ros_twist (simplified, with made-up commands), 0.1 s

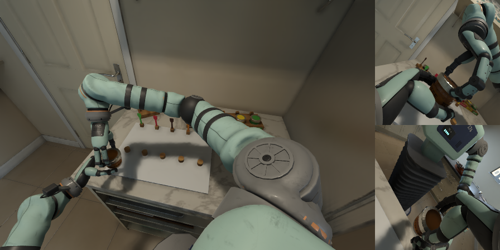R 440 -121 184, 0 0 -100, -72 69 0, 51, tips 13 7 105, 18 71 106, 3 70 105. L 440 -122 148, -50 -86 -3, -86 50 0, 58, tips 13 -3 105, 17 -74 105, 4 -74 105. Base. Head -48 41. Camera 74 -63 589, 48 -56 -68, -74 -67 3

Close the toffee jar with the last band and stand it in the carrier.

right_twist: {linear: {x: 0.000, y: 0.000, z: 0.000}, angular: {x: 0.00, y: 0.00, z: 0.00}}
right_gripper: {position: 0.037}
right_thumb: {thumb_x: 0.000, thumb_y: 0.000, thumb_z: 0.000}
right_index: {index_x: 0.000, index_y: 0.000, index_z: 0.000}
right_middle: {middle_x: 0.000, middle_y: 0.000, middle_z: 0.000}
left_twist: {linear: {x: 0.000, y: 0.000, z: 0.000}, angular: {x: 0.00, y: 0.00, z: 0.00}}
left_gripper: {position: 0.049}
left_thumb: {thumb_x: 0.000, thumb_y: 0.000, thumb_z: 0.000}
left_index: {index_x: 0.000, index_y: 0.014, index_z: 0.000}
left_middle: {middle_x: 0.000, middle_y: 0.014, middle_z: 0.000}
cmd_vel: {linear: {x: 0.000, y: 0.000}, angular: {z: 0.00}}
head: {pan: 0.00, tilt: 0.00}
